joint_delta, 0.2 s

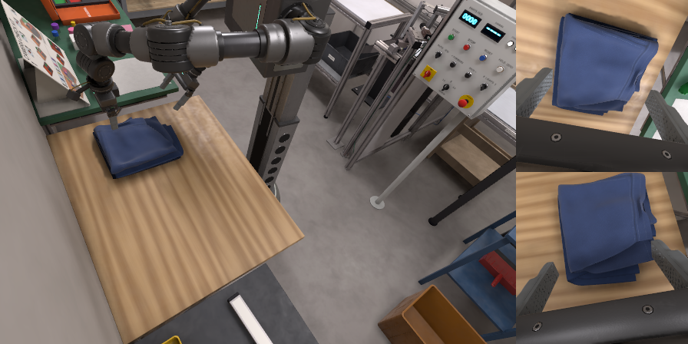R joints 38 17 -85 128 -3 -109 -101, 395 -32 251, 64 4 -76, 15 -99 7, 110. L joints 92 1 -112 61 -64 14 -18, 623 36 283, 4 -14 -99, 16 -98 14, 110. Torso joints 940. Base. Camera 618 882 1048, -39 -47 -79, -88 43 18

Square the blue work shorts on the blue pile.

R500499500499500499500500 L504554521616509424547500 B500500500
